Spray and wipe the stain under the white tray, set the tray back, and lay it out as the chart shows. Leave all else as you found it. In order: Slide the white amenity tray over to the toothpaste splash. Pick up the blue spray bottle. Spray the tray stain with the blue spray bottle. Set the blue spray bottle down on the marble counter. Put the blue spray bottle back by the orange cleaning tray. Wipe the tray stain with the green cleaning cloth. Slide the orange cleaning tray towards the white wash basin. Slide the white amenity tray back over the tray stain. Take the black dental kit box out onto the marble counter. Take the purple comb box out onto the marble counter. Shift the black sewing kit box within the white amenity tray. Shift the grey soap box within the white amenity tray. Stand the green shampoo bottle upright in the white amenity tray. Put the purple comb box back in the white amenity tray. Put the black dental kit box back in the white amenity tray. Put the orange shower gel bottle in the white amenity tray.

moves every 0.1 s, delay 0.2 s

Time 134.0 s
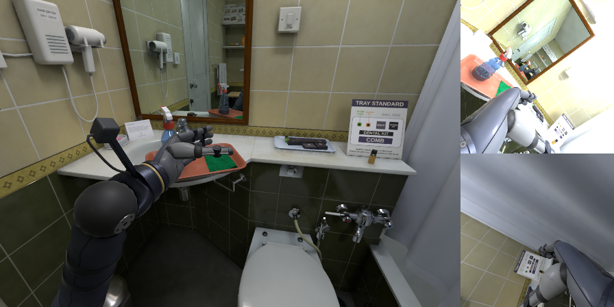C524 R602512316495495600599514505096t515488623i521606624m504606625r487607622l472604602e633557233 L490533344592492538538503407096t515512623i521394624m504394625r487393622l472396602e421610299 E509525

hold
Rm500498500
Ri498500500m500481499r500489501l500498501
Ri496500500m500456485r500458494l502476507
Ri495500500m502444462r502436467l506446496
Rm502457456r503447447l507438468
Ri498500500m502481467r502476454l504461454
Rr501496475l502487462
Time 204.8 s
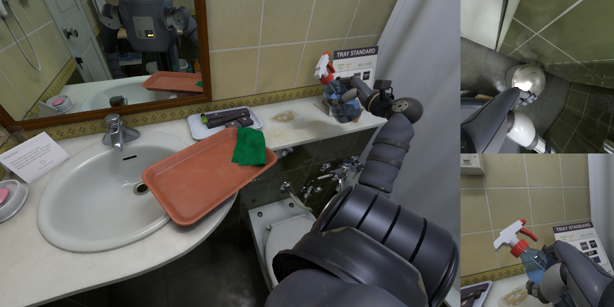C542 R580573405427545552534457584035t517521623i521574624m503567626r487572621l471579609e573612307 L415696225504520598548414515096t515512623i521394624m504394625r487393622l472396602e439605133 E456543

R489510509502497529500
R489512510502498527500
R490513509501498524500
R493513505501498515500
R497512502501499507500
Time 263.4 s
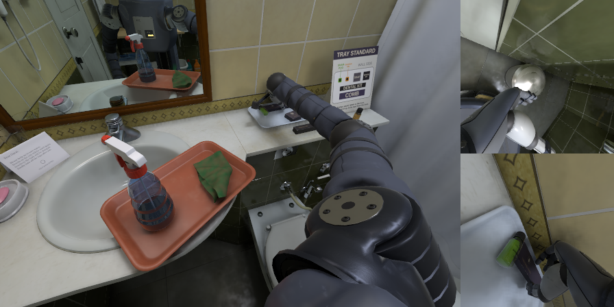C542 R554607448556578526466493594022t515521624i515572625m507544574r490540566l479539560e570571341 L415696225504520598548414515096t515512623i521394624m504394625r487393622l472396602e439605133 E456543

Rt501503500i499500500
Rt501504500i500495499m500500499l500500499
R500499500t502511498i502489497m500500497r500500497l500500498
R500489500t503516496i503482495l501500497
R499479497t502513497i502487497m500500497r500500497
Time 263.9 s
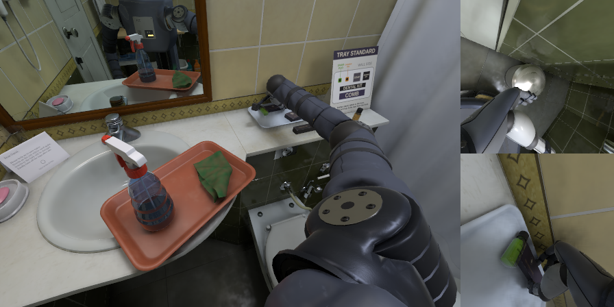C542 R554607448556578526466493594019t514523624i515570625m507544573r490540565l479539559e570571341 L415696225504520598548414515096t515512623i521394624m504394625r487393622l472396602e439605133 E456543

R493477484t500509498i500491498m500500497r500500497l501501497
R486482469500501500500t500507499i500493499m500500497r500500497
R482488457i501492499m500500497r500500497l500500498
R479493449t500510498i501490498m500500497r500500497l500500498
R477496446499501500500t501512497i502488497m500500497l500500498
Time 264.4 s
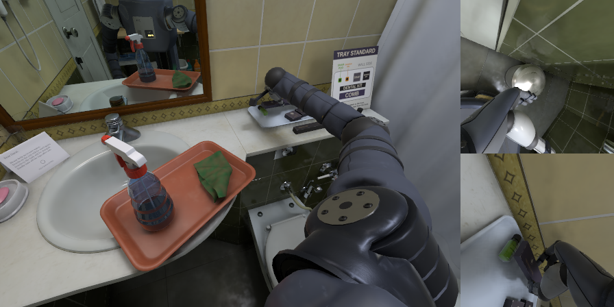C542 R549598436557578526467493594018t515523624i515569625m507544569r490540561l479540555e579566337 L415696225504520598548414515096t515512623i521394624m504394625r487393622l472396602e439605133 E456543

R477499446499502500500t501514497i502487497m500500497r500501497l500501498
R477503446t501515496i502485496m500500497l500501498
R477505446t501517496i502483496
R478507448499501500500m500501498r499501499l500501499
R481509453499502500500
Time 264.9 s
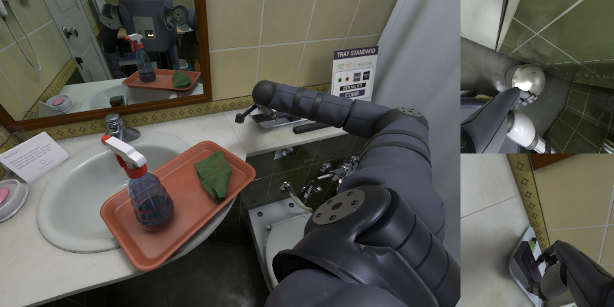C542 R536598407557578525468493594018t515524624i515569625m507544564r491541557l479540552e587557332 L415696225504520598548414515096t515512623i521394624m504394625r487393622l472396602e439605133 E456543

R487516469r499501499l500501499
R493522485
R497521494t501514497i502486496r500502499
R499515498t500509499i501491498
R500508500t500507499i501493498
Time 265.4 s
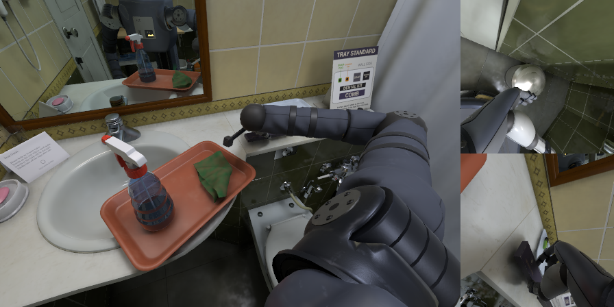C542 R530606392557578524470493595018t515524624i515568626m507545563r490542556l478542551e586561332 L415696225504520598548414515096t515512623i521394624m504394625r487393622l472396602e439605133 E456543

hold
Rr500500501l500500501
hold
Rt501506499i501495499
Rt500502500i500498500r500500499l500500499
R500500500t500499500i500501500
R500499500t500498500i500502500
R501497500t500496500i500503500
R501488501t500496500i500504500
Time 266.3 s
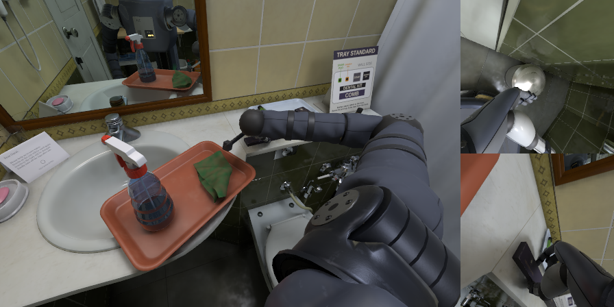C542 R530608392557578524470494595021t514522624i515570625m507545563r490543556l478542551e586562333 L415696225504520598548414515096t515512623i521394624m504394625r487393622l472396602e439605133 E456543

R502479503t501497500m500499504r500499503l500500502
R511478511500499500500t501490500i500511500m500500506r500499504l501499503
R522482521499497500500m500500506r500498507l501498506
R532487530498496500500t501493500m499500506l501499503
R537490535498496500500m499499505r500500504l501498503
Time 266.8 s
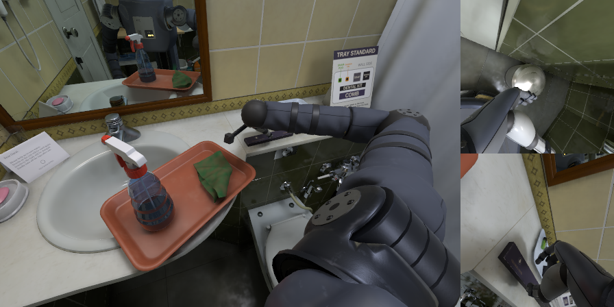C542 R533600396557578524468494595032t514514625i515579626m507544567r490542559l478541553e589553331 L416696225504520598548414515096t515512623i521394624m504394625r487393622l472396602e439605133 E456543

R538493537499495500500m500499504r500500502l501499503
R538496537499495499500r500500502
R539498538499495499500m500500501r500500502l500500502e504492495
R539501538499495500500r500500502
R537502536499495500500r500499501l500500501
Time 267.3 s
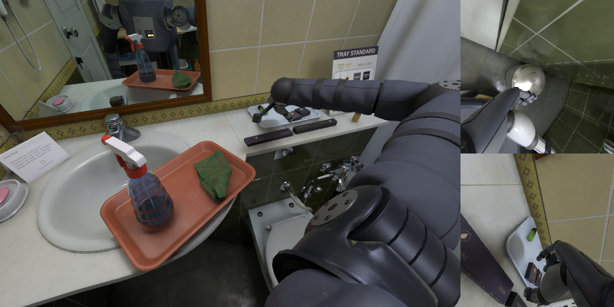C542 R553596415556578526461498592039t515509624i515584625m507543574r490541564l479539558e593540326 L415696225504520598548414515096t515512623i521394624m504394625r487393622l472396602e439605133 E456543

R534504532499496499500
R525503524499497500500
R516503516500498500500
R509501509
R504501504500499500500
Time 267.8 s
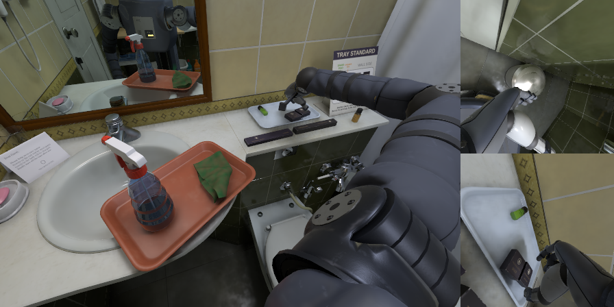C542 R571597431554579528454500589039t515509624i515584625m506543574r490540566l479539559e593544327 L415696225504520598548414515096t515512623i521394624m504394625r487393622l472396602e439605133 E456543

hold
hold
hold
R504506502500499499500
R509513504500497499500
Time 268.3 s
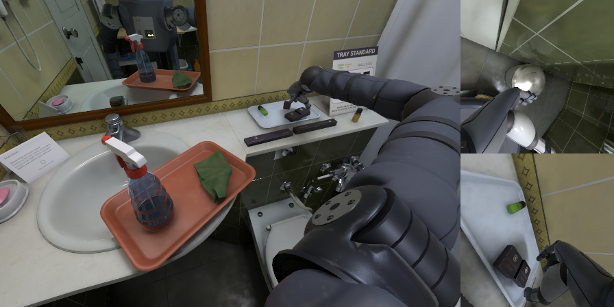C542 R573598433554579529453500588039t515509624i515584625m506543574r490540566l479539559e592544327 L415696225504520598548414515096t515512623i521394624m504394625r487393622l472396602e439605133 E456543

R509516504
R507515504500499500500t500504500i500496500
R503515502500499500500i500495500
R501513501t500504500i500495500
R500508500t500504500i500495500
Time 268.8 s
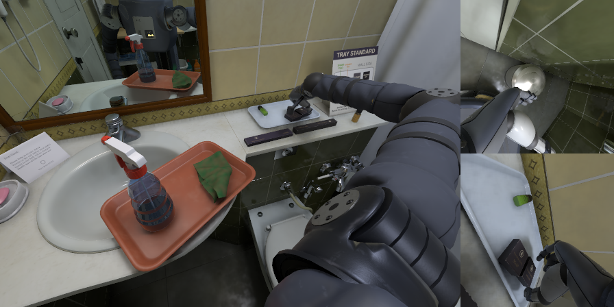C542 R576604435554579530451501587037t515511624i515582625m506543574r490540566l479539559e592547328 L415696225504520598548414515096t515512623i521394624m504394625r487393622l472396602e439605133 E456543

Ri500495500
Rt500504500i500495500
Rt500504500i500495500
Rt500502500i500497500
Rt501508499i501491499m500500499r500501499l500501499
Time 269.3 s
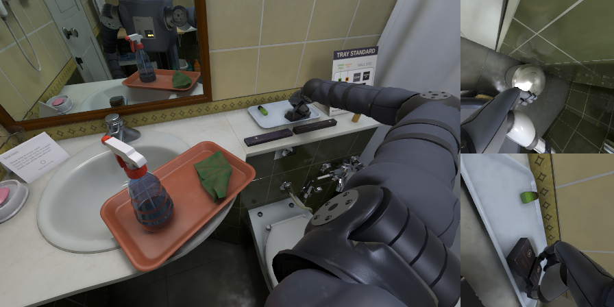C542 R576607435554579530450500587029t515515625i515575626m506543574r490540566l479539559e592547328 L415696225504520598548414515096t515512623i521394624m504394625r487393622l472396602e439605133 E456543

R500494500t501515498i502485497m500500497r500500497l501500497
R500483500t501517497i502483496
R498477508501502500500t501519496i502481495m500500497r500500497l501500497
R496479522501507500500m500500497r500500497l501500498
R494488534500511500500m500500497r500500497l500500498
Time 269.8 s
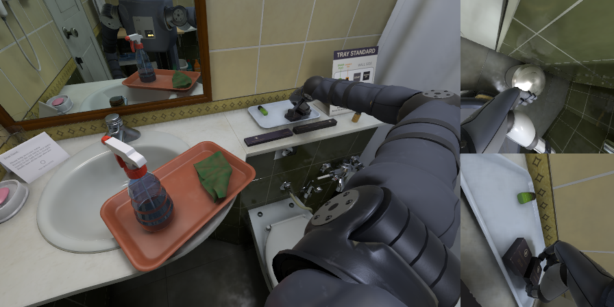C542 R576602436554578531451500587026t515517624i516573625m506544571r490540563l479539557e591547328 L415696225504520598548414515096t515512623i521394624m504394625r487393622l472396602e439605133 E456543

R493499541500514500500i502483496m500500497r500500497l500500498
R491509535500512500500e437537531
R492517519500506499500t501518497m500500497r500501497l500501498
R497520506
R501516501501501499500m500500497
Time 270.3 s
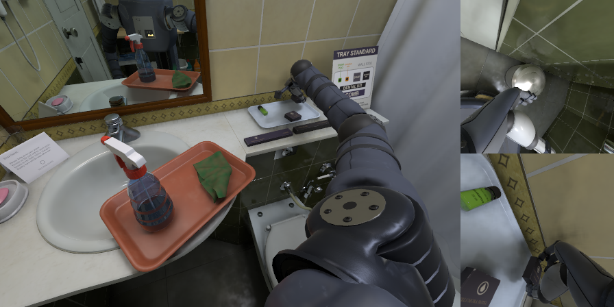C542 R573601452557580519468500595026t515517624i516573625m506544567r491540559l479539554e567569342 L416696224504520598548414516096t515512623i521394624m504394625r487393622l472396602e439605133 E456543

R501512500m500501498r499501499l500501499
hold
R499501500
Rm500501499r500501499l500501499
hold
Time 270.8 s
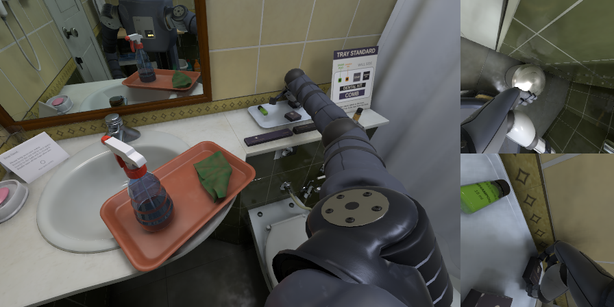C542 R573607453559579519469500595026t515517624i516573625m506544564r490541557l478541552e566571343 L415696225504520598548414515096t515512623i521394624m504394625r487393622l472396602e439605133 E456543

R500500500t501510498i501490498
Rt500501500i500499500m500499501r500499501l500499501
R500498500t500499500i500501500
Rt500498500i500503500
R500493500t500497500i500503500
R500484499t500496500i500503500
